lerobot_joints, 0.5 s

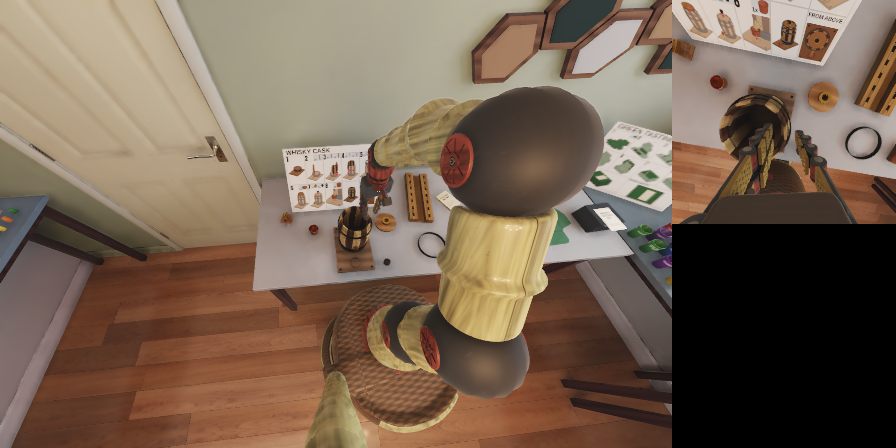R joints 10 -8 36 110 0 42 -13, 447 -69 240, 0 0 -100, 6 -100 0, 35. Torso joints 268. Base. Camera 38 173 942, 48 -13 -87, -26 -97 0
{"j1.pos": 9.6, "j2.pos": -7.7, "j3.pos": 35.9, "j4.pos": 109.7, "j5.pos": 0.4, "j6.pos": 42.0, "j7.pos": -13.2, "grip.pos": 27, "t1.pos": 267.5, "forward.pos": 0.0, "left.pos": 0.0, "turn_left.pos": 0.0}

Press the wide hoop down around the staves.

{"j1.pos": 9.5, "j2.pos": -5.6, "j3.pos": 38.2, "j4.pos": 109.8, "j5.pos": -0.1, "j6.pos": 37.5, "j7.pos": -12.8, "grip.pos": 27, "t1.pos": 267.5, "forward.pos": 0.0, "left.pos": 0.0, "turn_left.pos": 0.0}
